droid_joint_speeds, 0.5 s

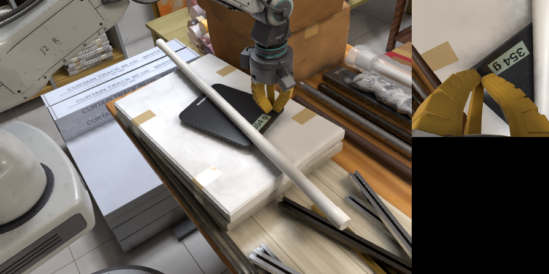R joints 11 63 65 51 -88, 596 -100 121, 1 0 -100, -98 22 -1, 1. Torso joints 515. Camera 104 -540 664, 41 61 -68, 75 -65 -13

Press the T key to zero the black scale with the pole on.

[0.00, -0.11, 0.01, 0.09, 0.00, 1.00, 0.000]
